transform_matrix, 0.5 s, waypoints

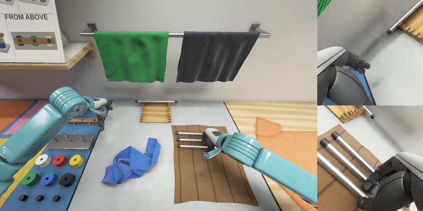R 437 -208 782, 1 0 -100, 100 -1 1, 16, tips 15 32 124, 20 63 126, 4 64 125. L 539 241 853, 0 0 -100, -100 0 0, 96, tips 15 12 123, 21 -106 124, 4 -106 125. Base. Head 0 45. Camera 180 0 1289, 71 0 -71, 0 -100 0
right matrix: 0.011 1.000 0.005 0.437 1.000 -0.011 0.004 -0.208 0.004 0.005 -1.000 0.782; gripper: 0.016; thumb: 0.015 0.032 0.124; index: 0.020 0.063 0.126; middle: 0.004 0.064 0.125
left matrix: 0.000 -1.000 0.000 0.539 -1.000 0.000 0.000 0.241 0.000 0.000 -1.000 0.853; gripper: 0.096; thumb: 0.015 0.012 0.123; index: 0.021 -0.106 0.124; middle: 0.004 -0.106 0.125
base: 0.000 0.000 0.000
head: 0.001 0.785

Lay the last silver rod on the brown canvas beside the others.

right matrix: 0.010 0.996 0.090 0.459 1.000 -0.011 0.005 -0.178 0.006 0.090 -0.996 0.818; gripper: 0.025; thumb: 0.015 0.027 0.124; index: 0.020 0.067 0.126; middle: 0.004 0.067 0.126
head: 0.003 0.784
